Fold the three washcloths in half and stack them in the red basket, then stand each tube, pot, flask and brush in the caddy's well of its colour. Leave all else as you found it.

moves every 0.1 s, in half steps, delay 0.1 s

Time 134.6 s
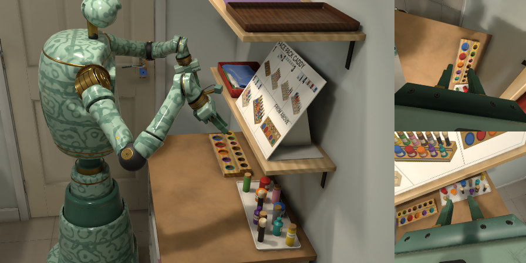C529 R531689596567574501502500400035e454699562 L504713730535593492593467516035e446692789

L502566498480502494500e450582493
L502568506482500492500e438580493
L500574516484498490500e428580490
L497578526488496488500e420576490
L491580538494492486500e412570488
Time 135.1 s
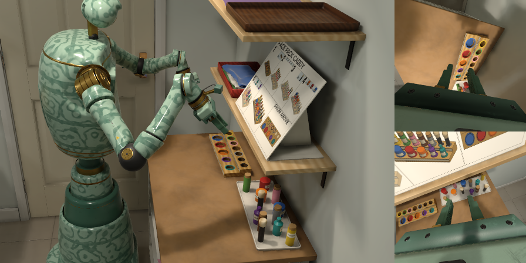C529 R531689596567574501502500400035e454699562 L505731732541589477591464521035e429713786

L483582552500492486500e404562488
L475582561504492486500e400552488
L469582569510492486500e398542486
L460576575516492488500e400532486
L452572579520492490500e404524486
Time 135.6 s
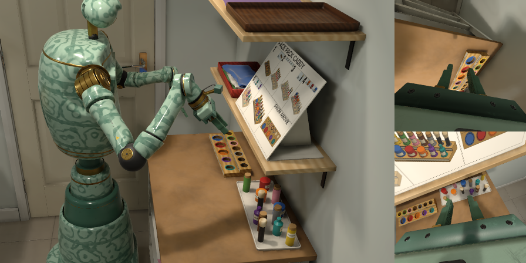C529 R531689596567574501502500400035e454699562 L499753748552584483584452526035e404725783

L448564579522494492500e410516486
L446556575522496494500e418508488
L447546567522498496500e428502488
L451536559522500498500e440498491
L459526547518500500500e454498491
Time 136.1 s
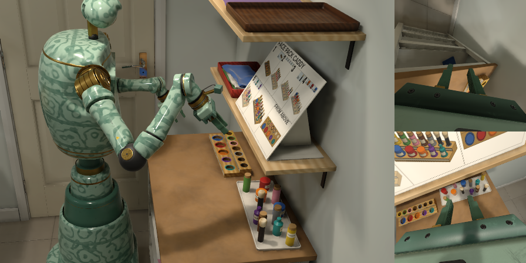C529 R531689596567574501502500400035e454699562 L486768768557582501581444518035e383727781

L469520535514500500500e466498493
L480512522510500500500e480498496
L490504510
hold
hold
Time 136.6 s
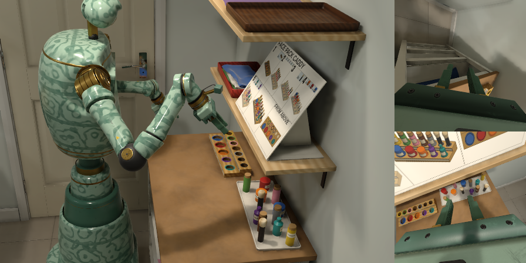C529 R531689596567574501502500400035e454699562 L480771774557582509581443513035e378726780

hold
hold
L500500500
L502500500
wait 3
R500502500e496492492 L498504500
R500512500e489482474 L498512500e504502514
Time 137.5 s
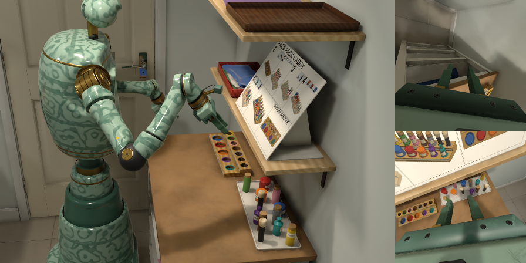C529 R531689596567574501502500400035e454698562 L480772774557582509581443513035e378726780

R500524500e485480462 L498524500e505506526
R500534502500498502500e487486462 L500534502e507514530
R500542502e487494468 L500542502500500500500e507522526
R500552502e485502470 L498552500e508526522
R500554500e487508476 L498554500e508530518
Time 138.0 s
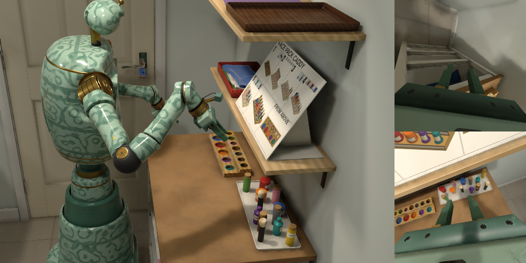C529 R532699596567575501502500400035e450696553 L480782774557582509581443513035e380731786

R500550500e490512480 L498550502500500502500e508532516
R500546500e494514484 L500546500e508532514
R500542500e494514486 L500544500e508530514
R500540500e496514488 L500540500e506530512
R498542500e496514488 L498540500e504530512
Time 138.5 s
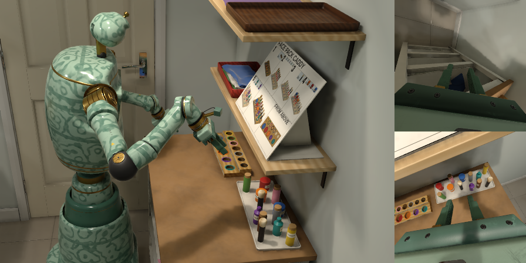C529 R532712596567575501502500400035e448700548 L480795774556583509582444513035e381739790

R500542500e496514488 L498542500e506532512
R500544500e496512490 L500544500e506532512
R500542500e494508490 L500544502e506532512
R498542500e494504490 L500542500e506532512
R498544500500500502500e492494490 L498544500e506532512
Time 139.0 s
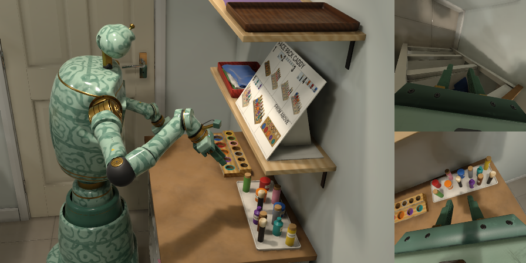C529 R532723596567574501501500400035e446702546 L480806774556583509582444513035e383748793

R498544500e490482492 L500544500e508532512
R500542502e488470496 L500542500e508532512
R498542502500498500500e486458500 L500542500e508532512
R498542504e486458506 L500542502e508530512
R498534500e486466510 L500538502e508526514
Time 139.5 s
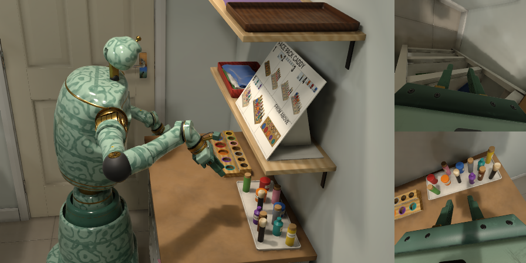C529 R532735596566575501502500400035e443695545 L480818774556583508582444513035e385756796

R496528500e488472514 L500526500500498498500e508522516
R498516500e488474514 L500514500e508508516
R498504500500500498500e492476510 Le506500510
hold
hold
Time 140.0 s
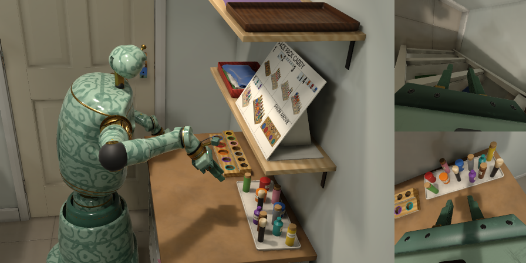C529 R531738596567574501502500400035e441688548 L480821774557582509581443513035e386758800

hold
hold
R507506470500500496500
R513510438500500492500
R518514426500500490500
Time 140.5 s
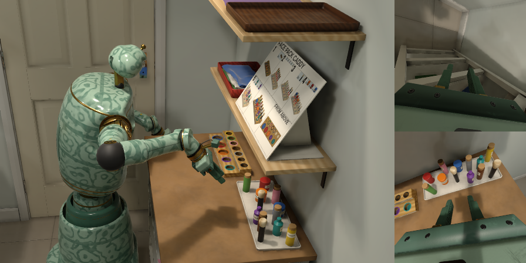C529 R533740589569572501502500400035e437688547 L480822774556582509581443514035e386758800

R519516430500500490500
R523518436500500490500
R525518439500500490500
R527520445500500490500
R527522449500500490500
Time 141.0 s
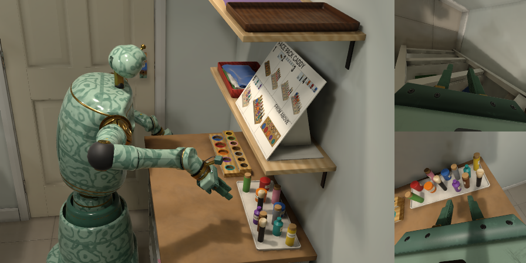C529 R539745572575566502502500400035e433689547 L480822774556582509581443513035e386758800

R529522455500500490500
R529522459500500490500
R531524463500502488500
R531526465500502488500
R531526473500500490500
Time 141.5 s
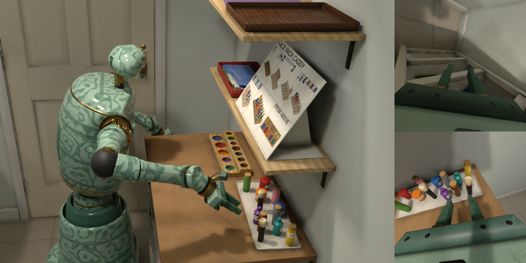C529 R547751562581558502502500400035e436696545 L480822774556582509581443513035e386758799

R531526477500500492500
R534528481500502494500
R536532483
R540536487500500498500
R538536491
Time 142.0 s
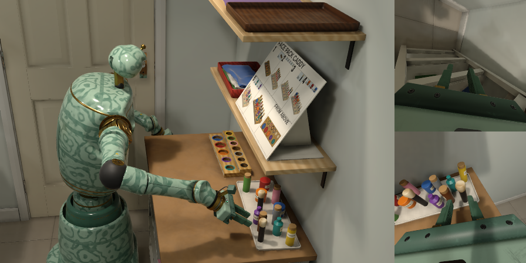C529 R556760557584555502502500400035e443706544 L480822774556582509581443513035e386758799

R524522497
R508506498
hold
hold
R512508500
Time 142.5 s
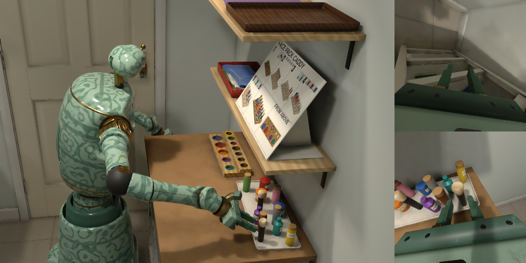C529 R560763556584555502502500400035e446710544 L480822774556582509581443513035e386758799

R526518501
R532522499
R532520499
R526514501
R518510500
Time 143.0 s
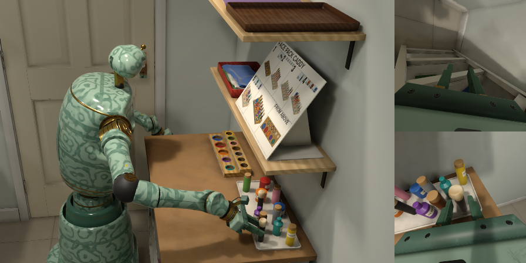C529 R567768556584555502503500400035e452719546 L480822774556582509581443514035e386758799

R508504498
hold
hold
R500498500500500500496
hold
R500500500500500500496
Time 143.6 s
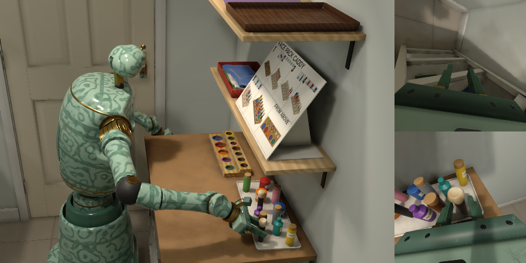C529 R568768556584555502502500400031e453720546 L480822774556582509581443513035e386758799

R498500500500502500496
hold
R500498500500500500496
R500498500500500500496
R500498500500500500496
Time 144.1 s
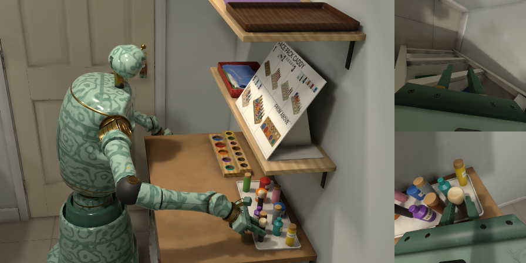C529 R568768556584555501502500400023e453720546 L480822774556582509581443513035e386758799

R498498500500500500496
R498500500500500500496
hold
R500500500500500500496
R500500500500500500505
hold
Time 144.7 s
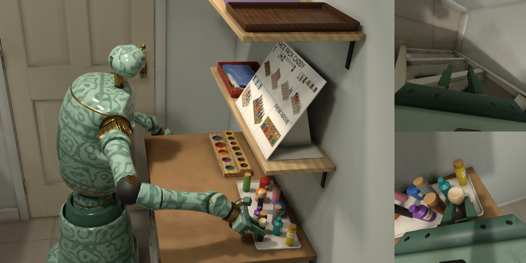C529 R568768556584555501502500400021e453720546 L480822774556582509581443513035e386758799

hold
R500492500
R498484500
R494474502
R486472506
R474474515
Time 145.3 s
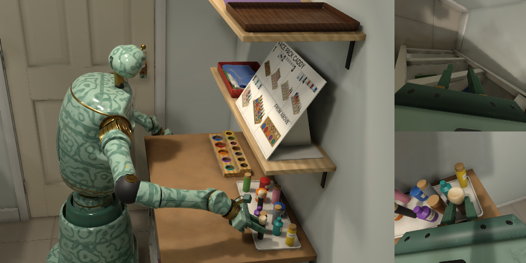C529 R567764557584555501501500400021e451718546 L480822774556582509581443513035e386758799

R461478523
R455482535500502500500
R455484547
R465488563
R472490577500498500500
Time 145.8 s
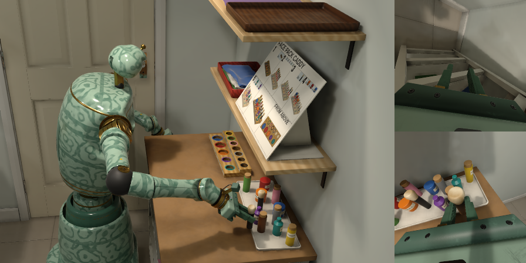C529 R557760567584555500500500400021e446709544 L480822774556582509581443513035e386758799

R480492586500494500500
R482492588500492500500
R482494590502492500500
R484494590502492500500
R484494590500492500500
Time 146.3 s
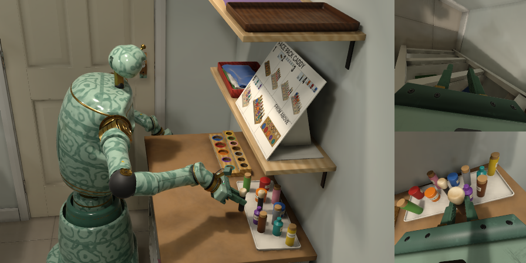C529 R552758591584555505506500400021e450714545 L480822774556582509581443513035e386758799

R486496590500492500500
R486496592500492500500e542546517
R488496590500492500500
R488496590500490500500
R488498590502490500500
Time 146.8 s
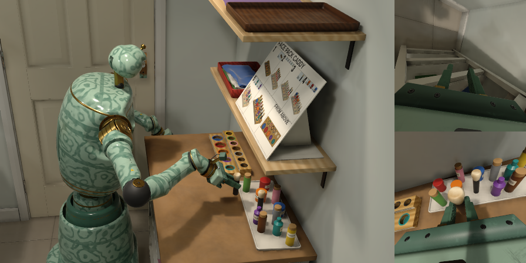C529 R549758615583555511514500401021e461727550 L480822774556582509581443513035e386758799

R490498590502492498500
R494498590500494498500
R500498590500492500500
R504498590500492500500
R508500586500492500500
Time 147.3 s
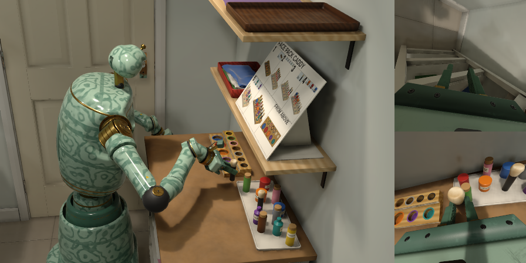C529 R549757639582555518521500402021e476741564 L480822774556582509581443513035e386758799

R510498580500494500500
R510498570502494500500
R511498562502494500500
R509500552
R507500546500496500500
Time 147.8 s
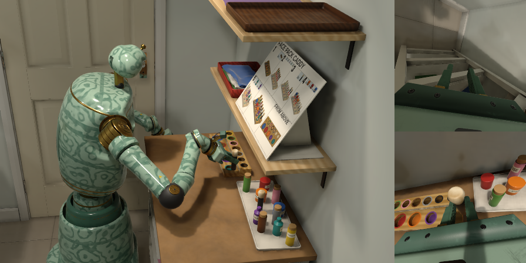C529 R552758657581555522526501403021e486747579 L480822774556582509581443514035e386758799

R507498538
R505498528500498498500
R502500514500498498500
hold
hold
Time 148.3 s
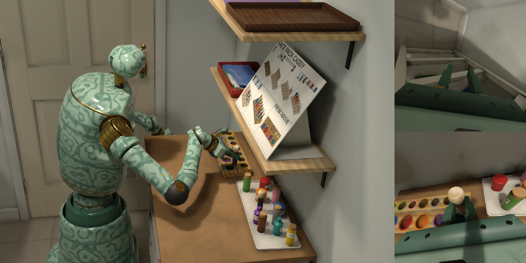C529 R553758663581554524528500404021e489749584 L480822774556582509581443514035e386758799

hold
R500498500
R506498502
R518498506
R530500511
R536502513
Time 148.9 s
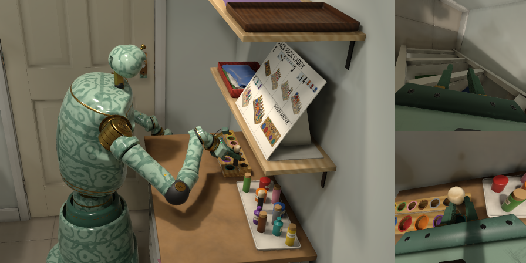C529 R556758664581554523528500404021e491748586 L480822774556582509581443513035e386758799

R534502513500500500500
R528504511
R520504508
R512504504
R506502502
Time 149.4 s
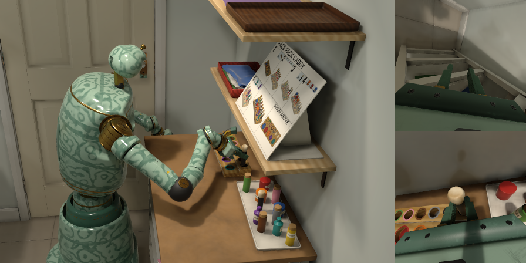C529 R563759667580555523528500404021e493748589 L480822774556582509581443514035e386758799

hold
hold
hold
R500502498
R502504498
R500506500
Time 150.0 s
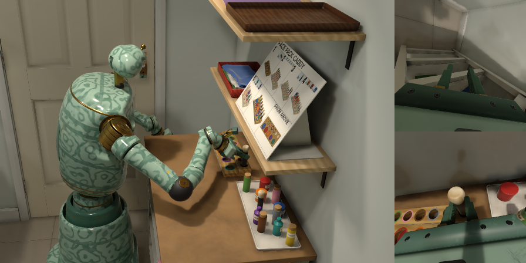C529 R564760667581555523528500404021e493748589 L480822774556582509581443514035e386758799

R498506500
R498508500
R500508500
R500508500
R500508500
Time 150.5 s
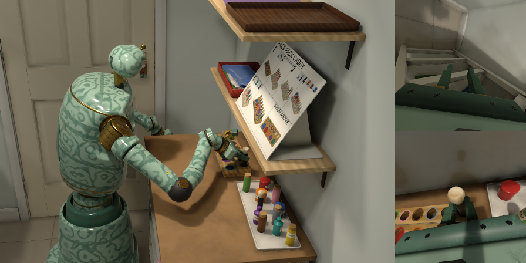C529 R564762667580555523528500404021e492749589 L480822774556582509581443513035e386758799

R500506500
hold
hold
hold
R500504500
R500510500
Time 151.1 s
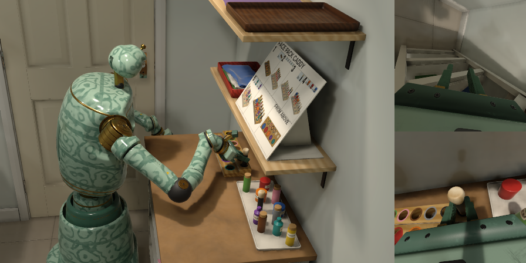C529 R564763667580555523528500404021e492750589 L480822774556582509581443513035e386758799

R500516500
R500516500
R500516500
R500516500
R500514500
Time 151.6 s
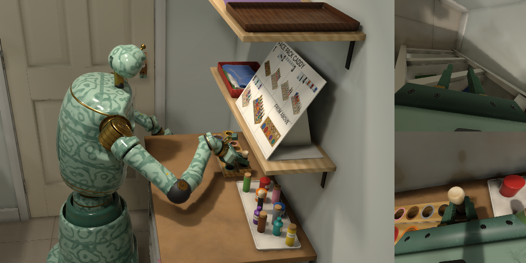C529 R564767667580555523528500404021e491751589 L480822774556582509581443514035e386758799

R498512500
hold
hold
R500508500
R500504500
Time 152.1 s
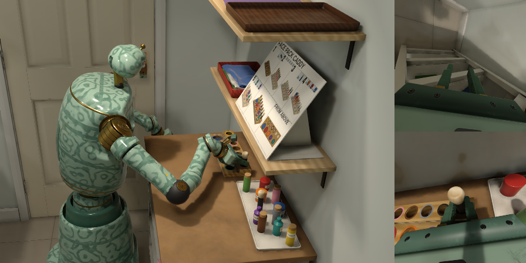C529 R564768667581553523528500404021e490752589 L480822774556582509581443514035e386758799

R498498498
R498494498
hold
hold
hold
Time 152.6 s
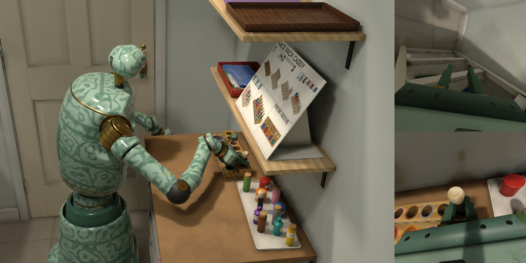C529 R564767667581555523528500404021e491751589 L480822774556582509581443513035e386758799

R498500500
R498504500500500500512
hold
hold
hold
hold
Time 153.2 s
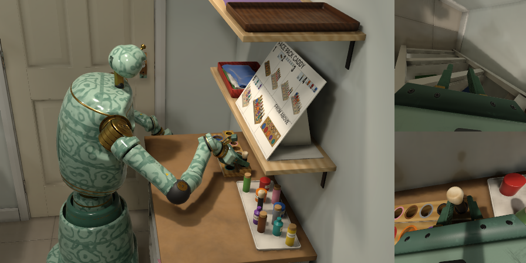C529 R564768667581555523528500404033e491751589 L480822774556582509581443513035e386758799

hold
hold
R490492498
R480484496
R470478489
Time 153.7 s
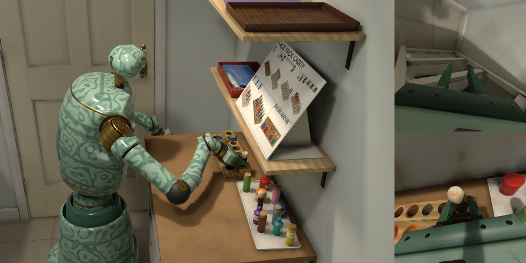C529 R562766666581555523528500404033e490751588 L480822774556582509581443514035e386758799

R464478485
R457480473
R453486459500502500500
R455492441500504500500
R466498425500508500500
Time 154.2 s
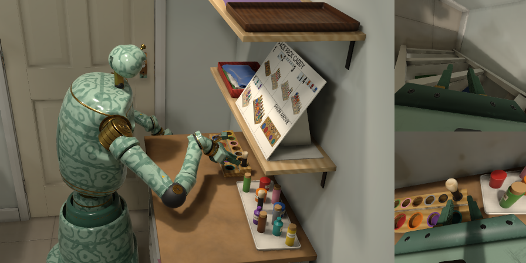C529 R551762658581554523527500404033e485749578 L480822774556582509581443514035e386758799

R482500410500512500500
R494500402500514500500
R502502400500516502500
R508500398498518502500
R512500398498518500500
